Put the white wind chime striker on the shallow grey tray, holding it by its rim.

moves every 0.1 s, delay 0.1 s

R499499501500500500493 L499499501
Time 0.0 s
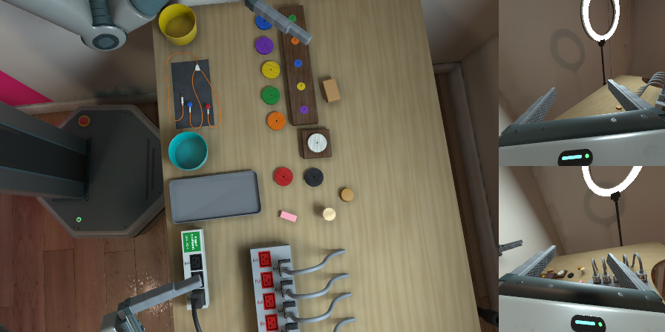C581 R481667213593507535529542414128e340695198 L535659350581507442441503419128e411697367

R503499507499499501500
R509500517497498502494
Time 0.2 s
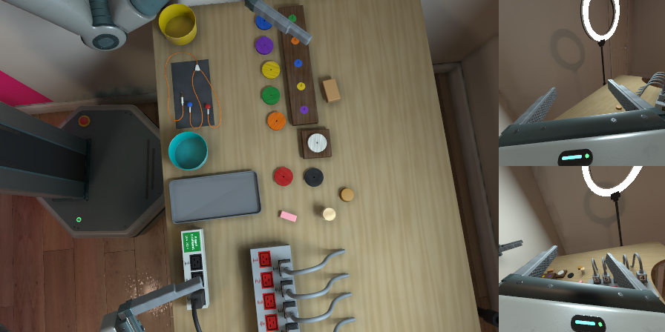C581 R481667214593507536529542414121e341695198 L535659350581507442441503419128e411697367

R518502530494496503500
R526504542491494505494
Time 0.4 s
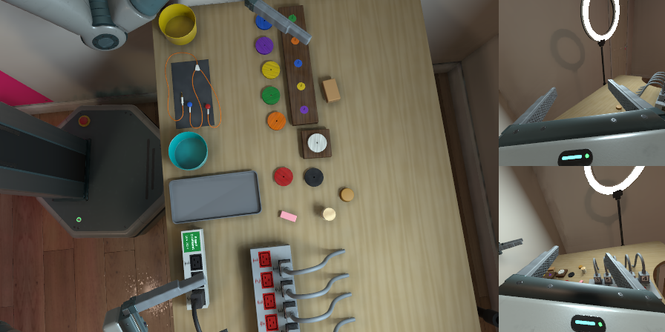C581 R484667218592510537530540413115e345696199 L535659350581507442441503419128e411697367

R531507549490493506500
R532509552489493506493 L499499500
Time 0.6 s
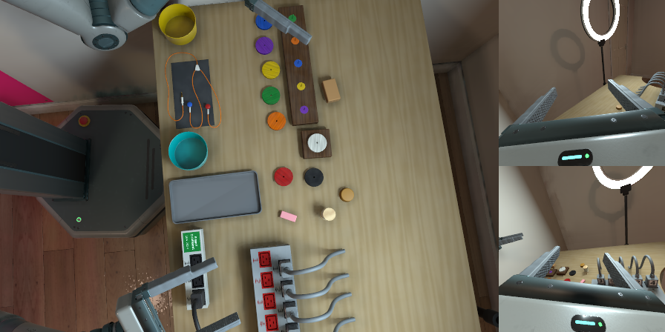C581 R490668227590516540533535412109e354698201 L535659350581507442441503419128e411697367

R532512552489493506500
R531513552489493507494
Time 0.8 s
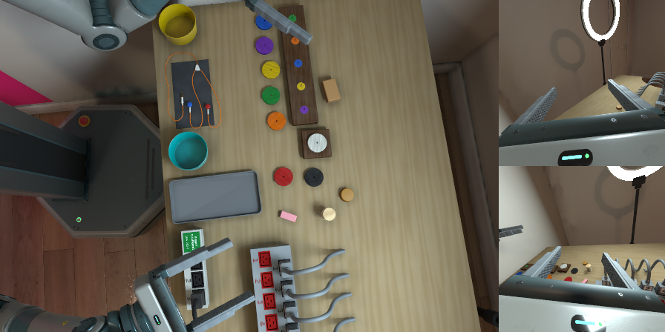C581 R496671236588522543535531412102e364700203 L535659350581507442441503419128e411697367

R531515551489493507500
R530517551489492507493
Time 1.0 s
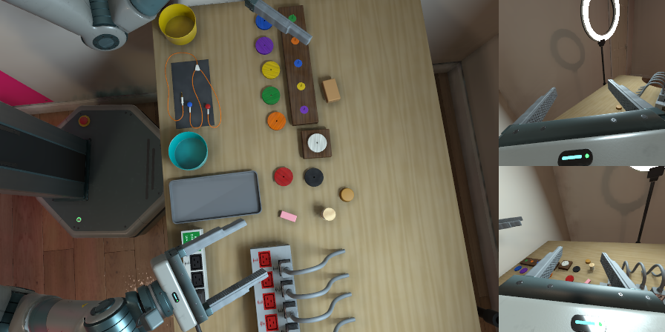C581 R502673245585528545538526411096e374701207 L535659350581507442441503419128e411697366

R530520550489492507500
R530522549489492507494
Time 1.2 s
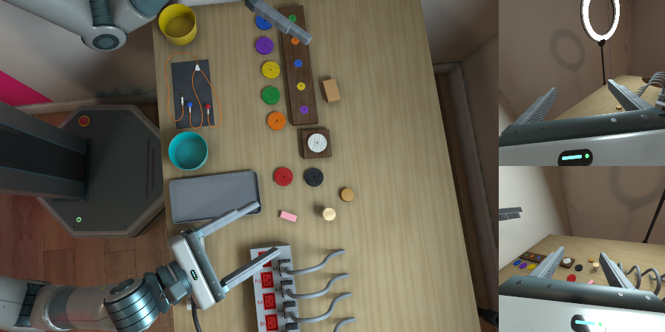C581 R508677254581535546541522412089e383701210 L535659350581507442441503419128e411697366

R529524548490493506500
R528526547490493506493
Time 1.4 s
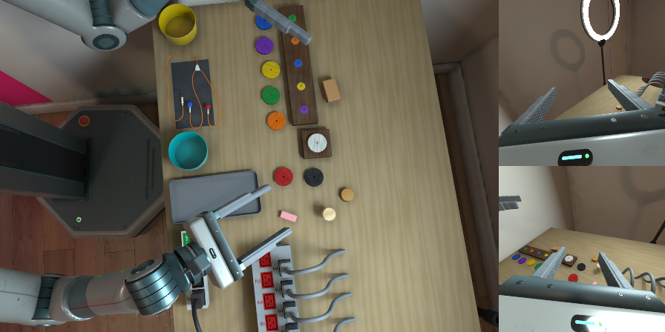C581 R514682263578541548544518412083e392700214 L535659350581507442441503419128e411697366

R527529546489493506500
R527531545489493507500
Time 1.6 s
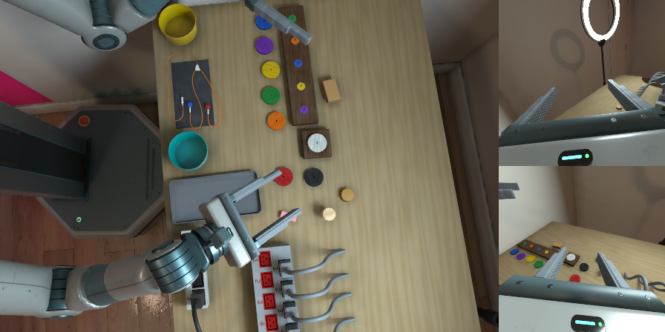C581 R519687271574547548547514413076e399699218 L535659350581507442441503419128e411697366

R527534543489493507500
R526536541489493507500
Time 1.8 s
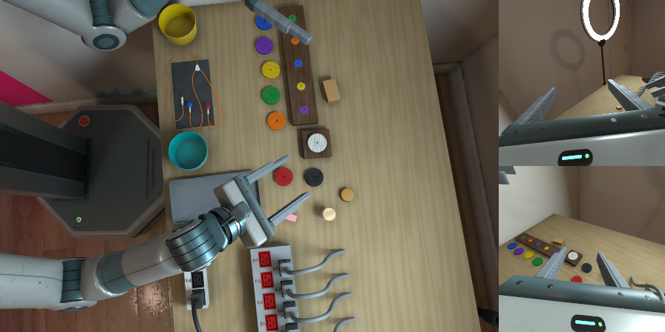C581 R524693279570554548551510414076e406697222 L535659350581507442441503419128e411697367

R524539539489493506500
R522542537490493506500
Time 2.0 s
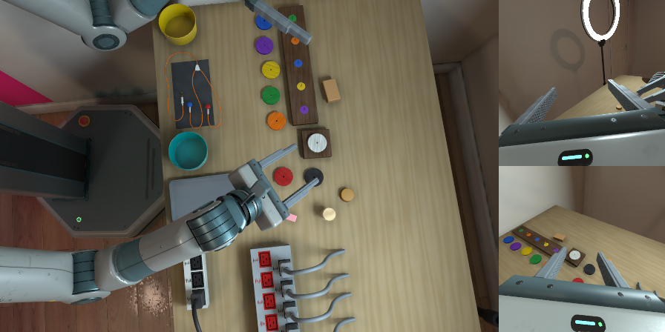C581 R529700287565560547554506416076e413695226 L535659350581507442441503419128e411697367

R520543533490493506500
R517541527491494506500
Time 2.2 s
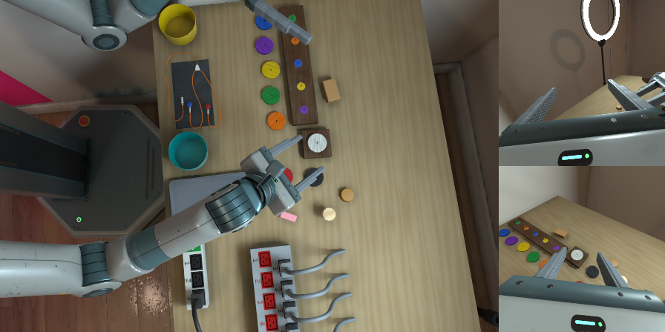C581 R533708293561565546558503418076e418692230 L535659350581507442441503419128e411697367

R512534520493495504500
R508527513495496503500e514493515
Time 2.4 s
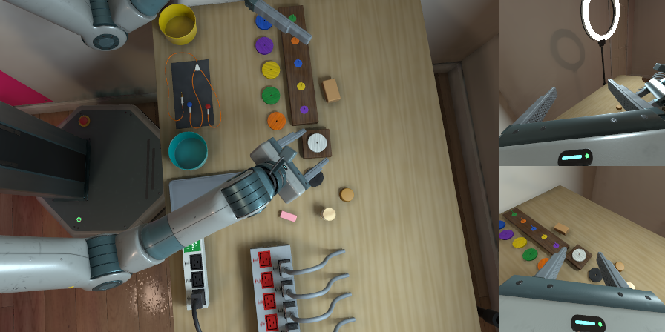C581 R536715297557569544561501420076e422690233 L535659350581507442441503419128e411697367

R504517507497498502500
R501508503498499501500
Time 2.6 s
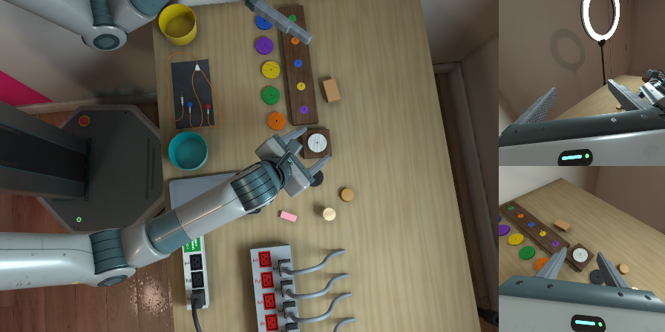C581 R537719299555571544562500422076e424690236 L535659350581507442441503419128e411697367

hold
hold
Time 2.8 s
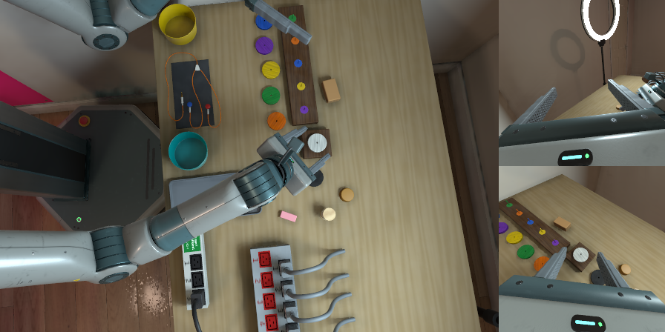C581 R537720299555572543562500422076e424690236 L535659350581507442441503419128e411697367

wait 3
R498498500
hold
hold
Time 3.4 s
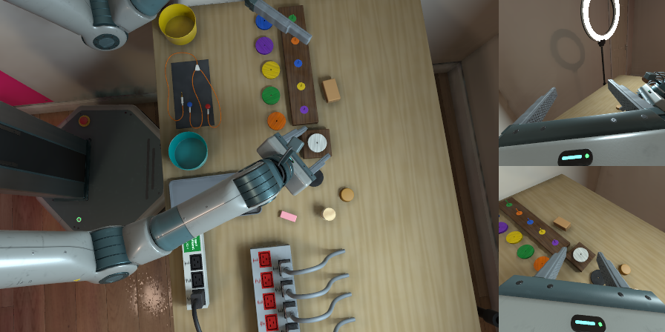C581 R537720299555572543562500422076e424690236 L535659350581507442441503419128e411697367

R499499499
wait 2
R506509505
